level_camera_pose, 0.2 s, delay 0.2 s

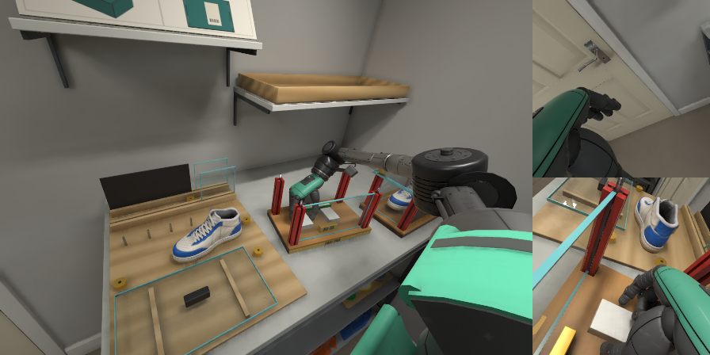R 154 453 517, 8 97 -22, -95 0 -33, 33, tips 15 13 125, 15 79 125, 6 43 74, -10 40 66, -21 40 59. L -469 122 8, 0 100 0, 66 0 -75, 96, tips 15 12 123, 21 -106 124, 4 -106 125, -13 -107 122, -28 -104 102. Base. Head -42 26. Camera 492, 5 52 85, 100 -9 0
R538613379508597478405500467033t500500500i500500500m500500500r500500500l500500500 L383530252500600500566500425096t500500500i500500500m500500500r500500500l500500500 B500500500 E500500

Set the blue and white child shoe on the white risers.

R538601379508597479408499460033
